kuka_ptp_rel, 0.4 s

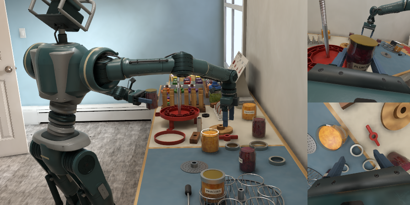R joints 98 60 -123 59 -72 70 -109, 502 -531 127, 0 0 -100, 97 23 0, 86. L joints 58 28 -90 92 16 12 -136, 473 -101 172, 25 -96 -9, -97 -25 0, 65. Torso joints 463. Base. Camera -911 -1342 699, 72 64 -28, 65 -75 -5

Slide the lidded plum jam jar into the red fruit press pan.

R: PTP_REL {A1 -8.99, A2 -1.79, A3 1.70, A4 -7.53, A5 3.63, A6 -4.91, A7 -6.67}
L: PTP_REL {A1 1.57, A2 -7.56, A3 -0.42, A4 -8.16, A5 -0.56, A6 0.52, A7 2.02}
L: GRIP(55.6)
